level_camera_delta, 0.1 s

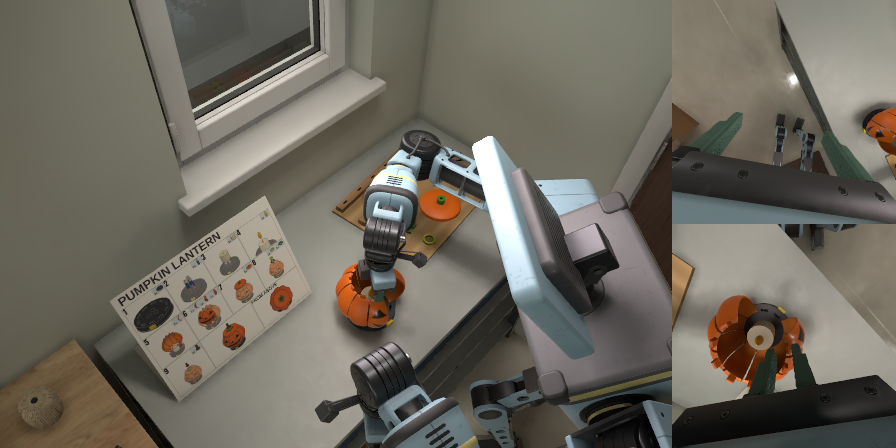R 89 1105 724, 0 100 0, 15 0 -99, 22. L 61 955 352, 0 100 0, -5 0 100, 110. Base. Camera 1262, 0 77 64, 100 1 0

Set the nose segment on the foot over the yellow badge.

R504478516500497501500 L500500500 B500500500
